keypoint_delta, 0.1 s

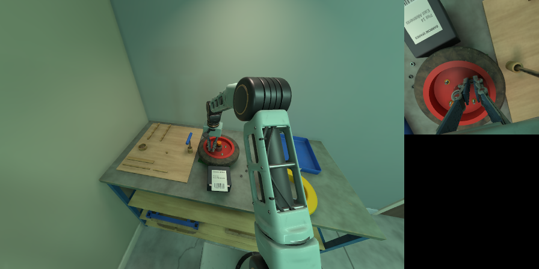R 57 599 566, 0 100 1, -97 0 25, 12. Base. Camera 1593, 0 65 76, 100 0 0

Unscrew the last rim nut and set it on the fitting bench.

R500494500488499502512500498 B500500500
